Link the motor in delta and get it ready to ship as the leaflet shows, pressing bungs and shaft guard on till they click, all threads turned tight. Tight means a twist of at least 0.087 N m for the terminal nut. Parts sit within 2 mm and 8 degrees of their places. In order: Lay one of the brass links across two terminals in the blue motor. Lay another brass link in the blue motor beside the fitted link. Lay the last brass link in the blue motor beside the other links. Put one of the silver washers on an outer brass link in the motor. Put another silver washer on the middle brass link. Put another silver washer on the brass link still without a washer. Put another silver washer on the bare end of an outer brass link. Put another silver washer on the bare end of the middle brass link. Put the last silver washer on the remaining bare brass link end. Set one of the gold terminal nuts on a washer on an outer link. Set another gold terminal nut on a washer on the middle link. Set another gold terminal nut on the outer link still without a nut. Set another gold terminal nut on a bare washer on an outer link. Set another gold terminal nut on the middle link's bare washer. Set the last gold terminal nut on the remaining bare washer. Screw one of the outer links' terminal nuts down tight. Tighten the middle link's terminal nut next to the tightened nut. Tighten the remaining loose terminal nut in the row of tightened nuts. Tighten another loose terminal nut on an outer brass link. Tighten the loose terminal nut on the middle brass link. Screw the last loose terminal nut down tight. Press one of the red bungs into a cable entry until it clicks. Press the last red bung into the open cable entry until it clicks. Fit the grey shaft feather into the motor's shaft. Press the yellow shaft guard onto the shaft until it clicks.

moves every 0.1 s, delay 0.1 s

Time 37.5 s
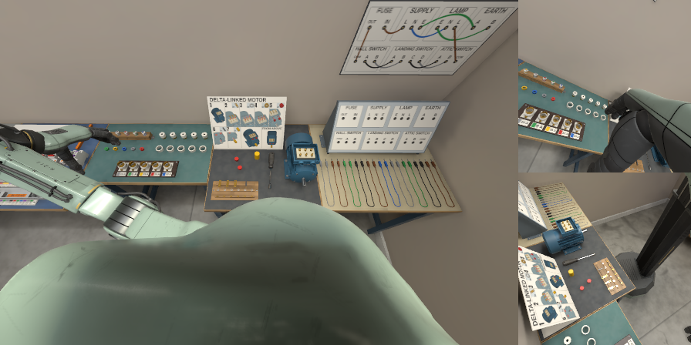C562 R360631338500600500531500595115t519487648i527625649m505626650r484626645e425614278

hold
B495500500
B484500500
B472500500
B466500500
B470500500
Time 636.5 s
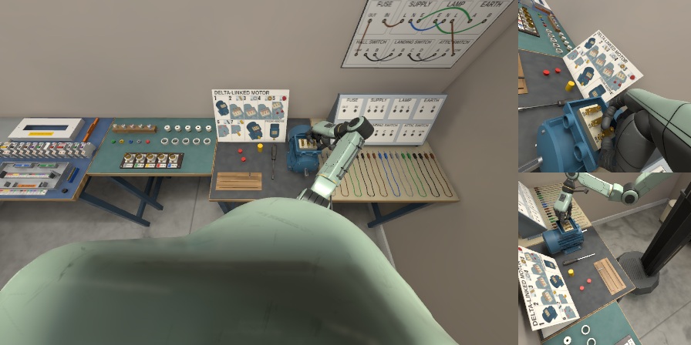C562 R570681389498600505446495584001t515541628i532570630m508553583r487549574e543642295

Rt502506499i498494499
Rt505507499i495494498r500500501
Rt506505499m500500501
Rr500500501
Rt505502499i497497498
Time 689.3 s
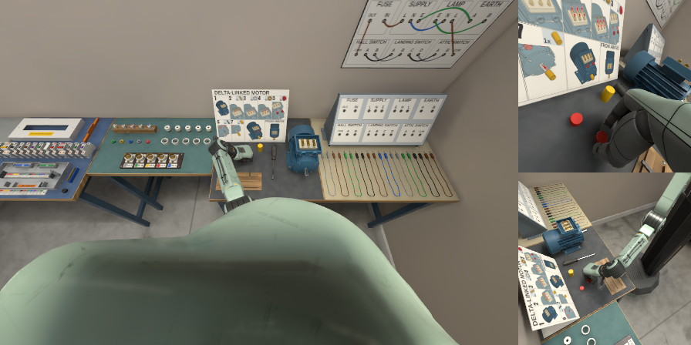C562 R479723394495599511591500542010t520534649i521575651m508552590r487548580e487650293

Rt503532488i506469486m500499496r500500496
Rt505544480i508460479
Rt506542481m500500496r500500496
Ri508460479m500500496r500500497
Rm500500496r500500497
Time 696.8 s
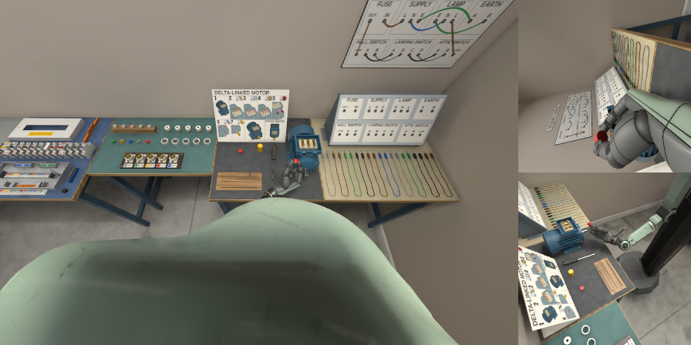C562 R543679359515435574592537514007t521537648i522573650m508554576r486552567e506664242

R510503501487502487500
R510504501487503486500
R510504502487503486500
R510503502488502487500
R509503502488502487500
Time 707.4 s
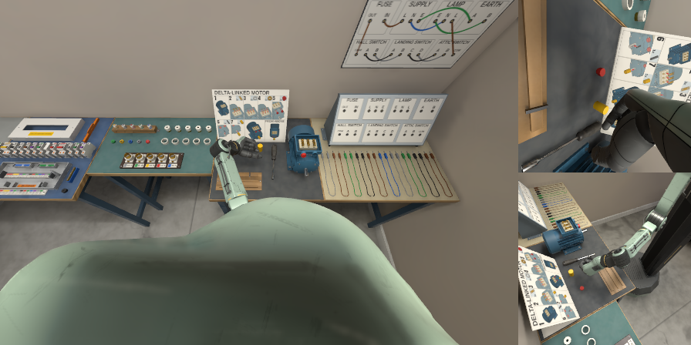C562 R499702390583555503474535590021t520528649i520584650m508553589r487549579e491656282

R491505511506506517500
R491504510505506517500
R491504510505507517500
R491504510505507517500
R491505510504506517500
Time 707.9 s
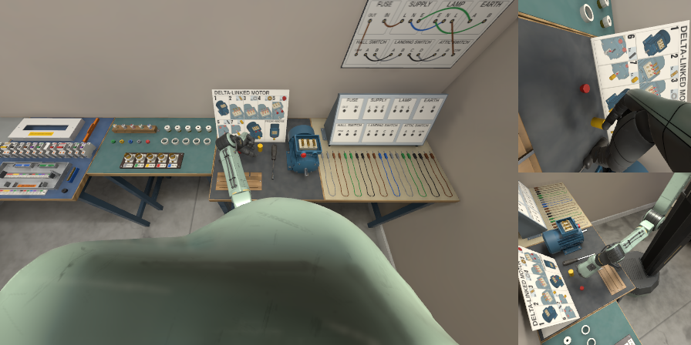C562 R493705396562579500477518596021t520528649i520584650m508553589r487549579e493654286

R492505510504507517500
R492505509503507517500
R492505509503507517500
R493504509503506516500
R495502505501504510500
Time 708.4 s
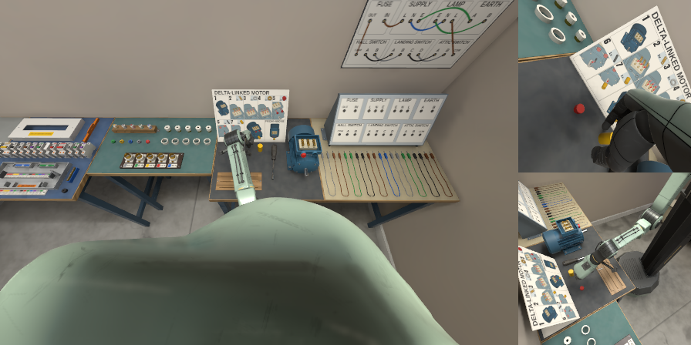C562 R487709401534594499487506599021t520528649i520584650m508553589r487549579e495654288

hold
hold
hold
R497502504501503508500
R493505508502506515500
R492505509502507517500
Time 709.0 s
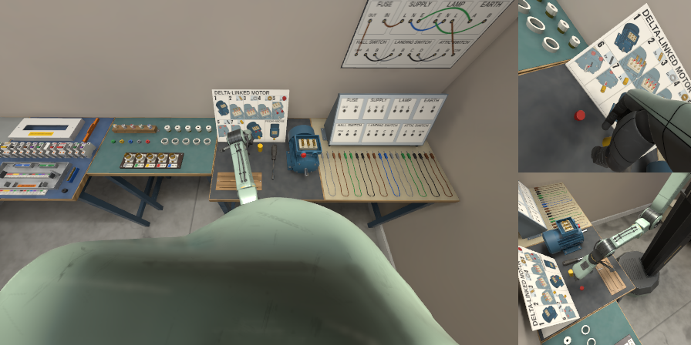C562 R485710403523597499490504599021t520528649i520584650m508553589r487549579e497653290

R492505508501507518500
R492506508501506518500
R493506508501506517500
R493505507501507516500
R493506507502506515500
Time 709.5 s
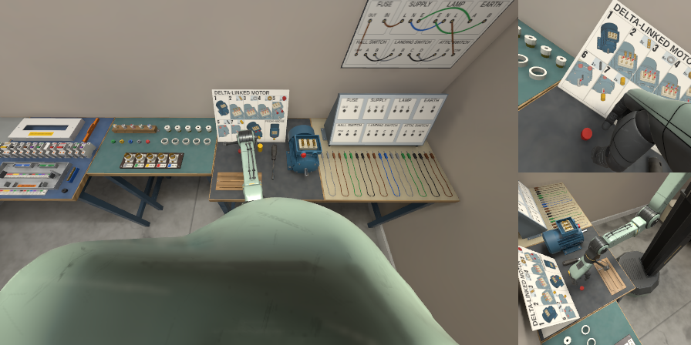C562 R479713407490600500502501600021t520528649i520584650m508553589r487549579e499652292

R494509505501504510500
R496511502500502505500
R498507501501501502500
R499503500
R500501499500500500500
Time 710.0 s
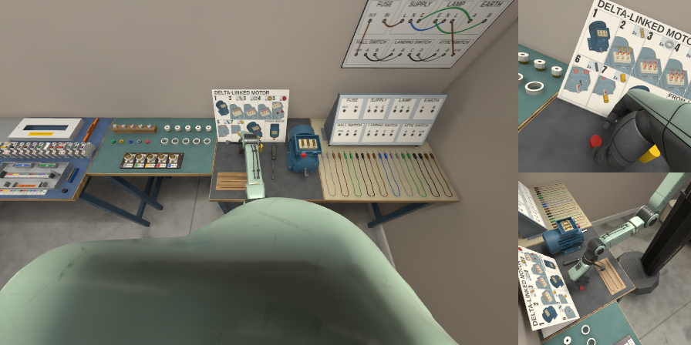C562 R475717410474597502509500600021t520528649i520584650m508553589r487549579e501652293

hold
R500501500
R498506500
R497512500
R497514500
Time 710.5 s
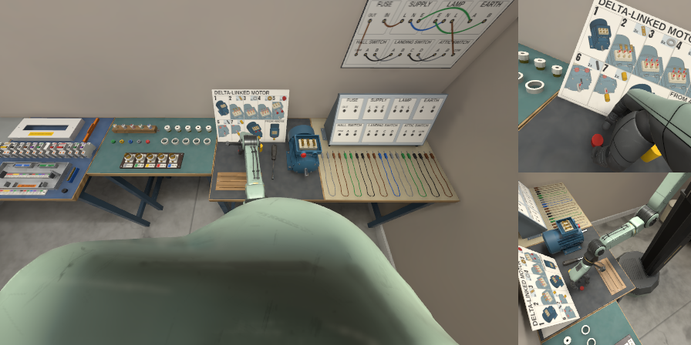C562 R475719409474597502509500600021t520528649i520584650m508553589r487549579e500652293

R497512500
R499506500
R500501500
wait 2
Rt500503500i501495500
Rt500505500i501494500
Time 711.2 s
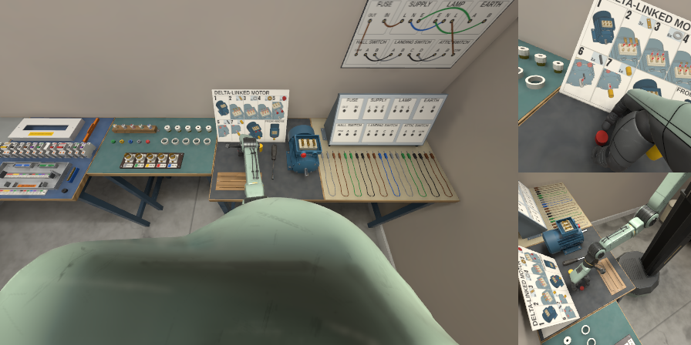C562 R474723410474597502509500600021t520528649i520584650m508553589r487549579e500651294

Ri501494500
Rt499504500i500494500
Rt499504500i500494500
Rt500504500i501494500
Rt501500500i500497499
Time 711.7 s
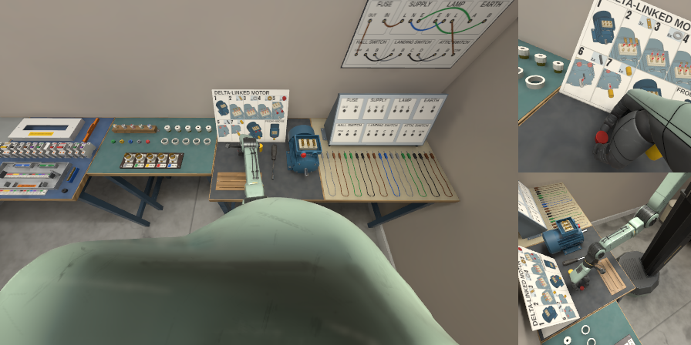C562 R474723410474597502509500600011t519534649i521576651m508553589r487549579e500651294

Rt502516495i503483494m500500498r500500499
Rt504532488i506468486m500500496r500500496
Rt505544481i508459479
Rt504542481m500500496r500500496
Ri508459479m500500496r500500497
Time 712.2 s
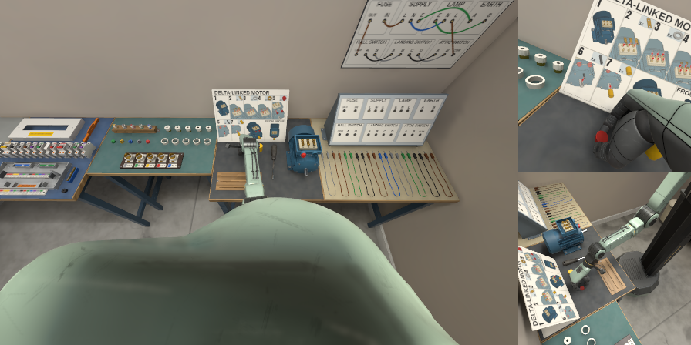C562 R474723410474597502509500600007t520536648i521573650m508553586r487549576e500651294

Rt505542481m500500496r500500497
Ri508458478m500500496r500501497
hold
R500496500m500500496r500501497
R500487500
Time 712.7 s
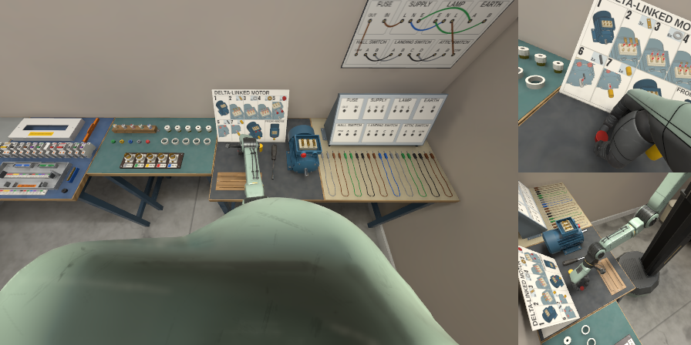C562 R474723410474597502509500600007t520537648i521573650m508553580r487550571e500651294

R503477498501499499500m500501497r500501497
R509469494504497498500
R516463491507496496500
R523459488509494494500
R526458485511493493500
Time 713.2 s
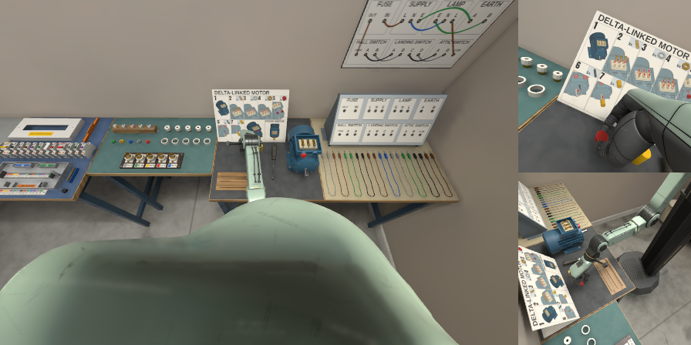C562 R478710408478597507506494600007t520537648i521573650m508554576r486551568e502654287

R527457484512492492500
R529458484512492492500
R532461484512491492500
R533467483513491491500
R533473482514491491500
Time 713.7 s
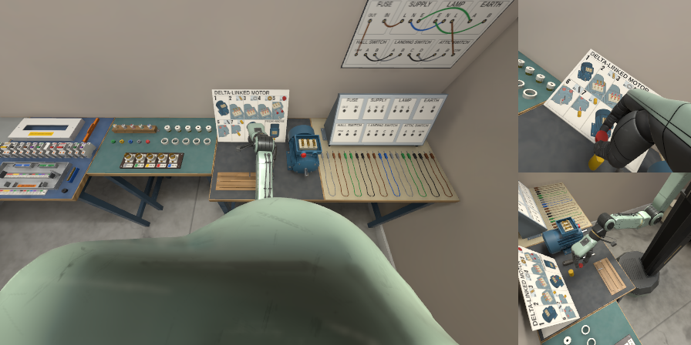C562 R494687400490596527488472595007t520537648i521573650m508554576r486551568e506660272

R533479482514491491500
R534483482514491491500
R534487482514491491500
R534490483514491491500
R534494483513491491500
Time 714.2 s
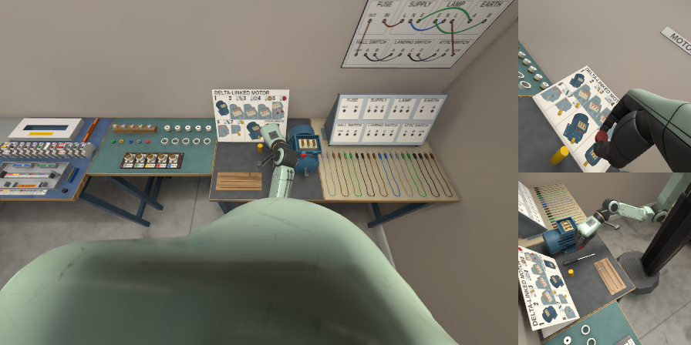C562 R512675391499586551466451581007t520537648i521573650m508554576r486551568e509663258

R533497483513491491500
R533499483513491491500
R533501483513492491500
R534502483514492491500
R535503484514491491500
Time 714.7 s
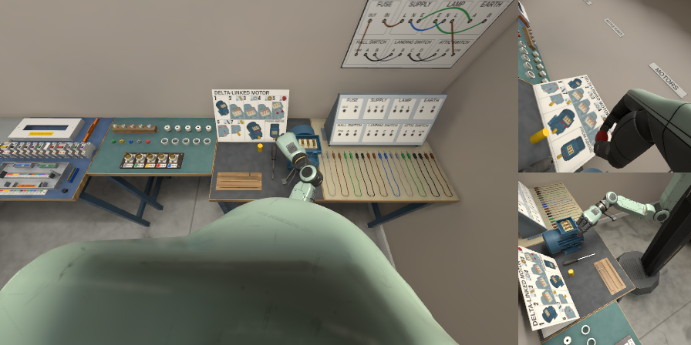C562 R531672382502570572445441559007t520537648i521573650m508554576r486551568e509664251

R535503484513491491500
R535504484513491491500
R534506484513491491500
R534507484513491491500
R535508484513491491500
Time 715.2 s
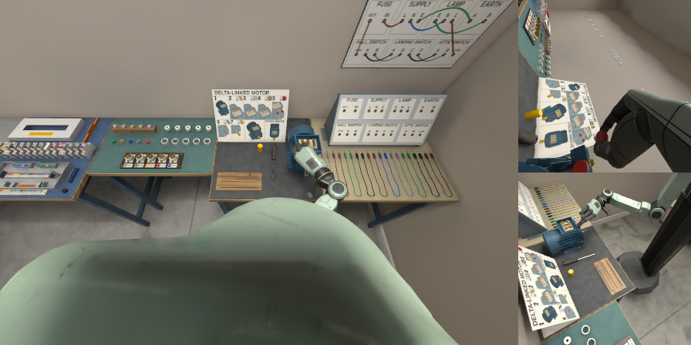C562 R550672373498547588427439531007t520537648i521573650m508554576r486551568e516663255

R536511484513491490500
R533516486512491491500
R525523490509493494500
R518527493506495495500
R511521501503497496500
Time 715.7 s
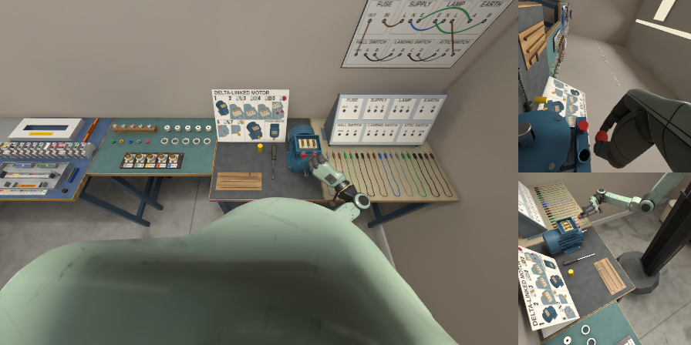C562 R567679365490525596415447505007t520537648i521573650m508554576r486551568e532659263

R504511510
R500504510
hold
hold
R500501500500500500500
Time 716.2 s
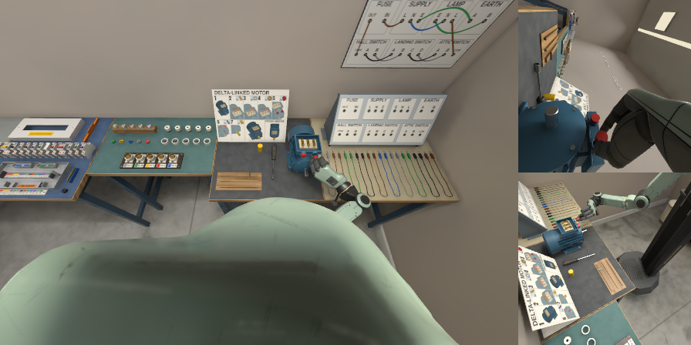C562 R570684368488522597413450501007t520537648i521573650m508554576r486551568e539656267

hold
R500500500
hold
R500500502499497500500
R501499506498495500500
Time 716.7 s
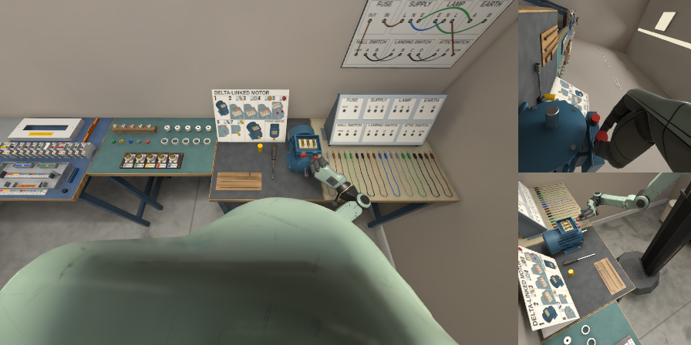C562 R570685368488522597413450501007t520537648i521573650m508554576r486551568e539656267

R501499509499496500500
R500500511
R500500511
R499499509
R499499509
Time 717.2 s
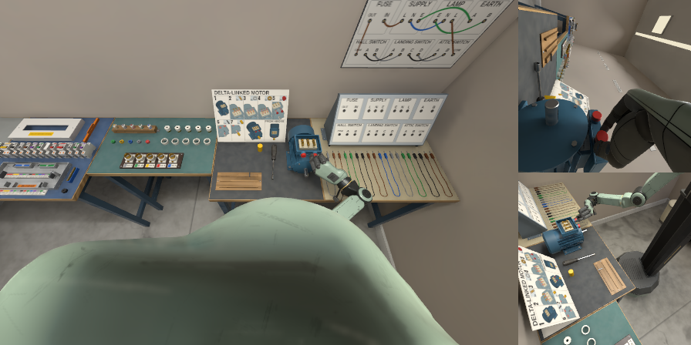C562 R570685372483524596414450497007t520537648i521573650m508554576r486551568e544652272

R499500512
R499501514
R499500514
R499500514
R499500516
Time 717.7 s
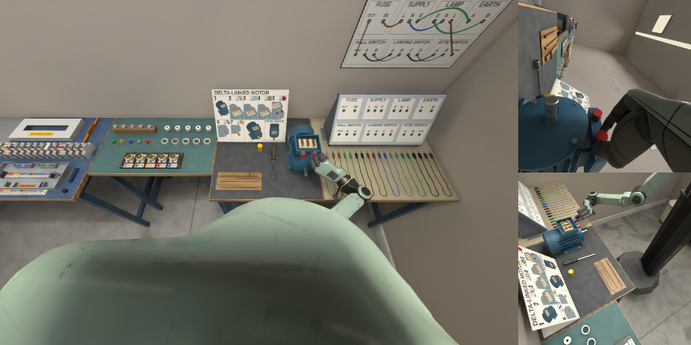C561 R570684374483524596414450497007t521537648i521573650m508554576r486551568e545651275

R499500516
hold
hold
R499500511
R499500506
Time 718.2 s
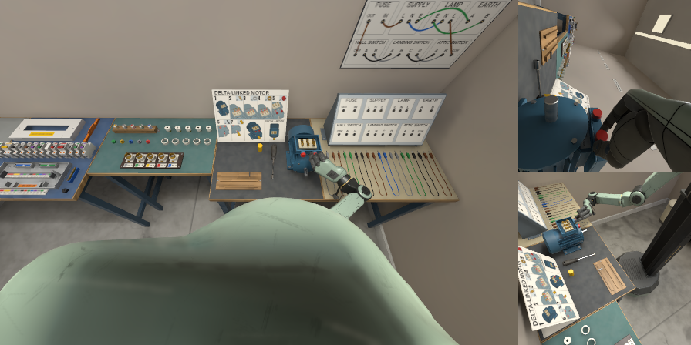C561 R570684375483524596414450497007t521537648i522573650m508554576r486551568e545651276

R498500502
R498500498
R498500498
hold
R499500498
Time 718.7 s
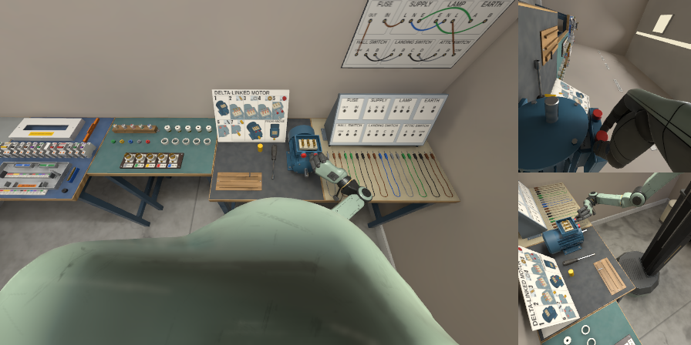C562 R570685373483524596413450497007t521537648i521573650m508554576r486551568e544652272

hold
R499500500500500500500
hold
hold
hold
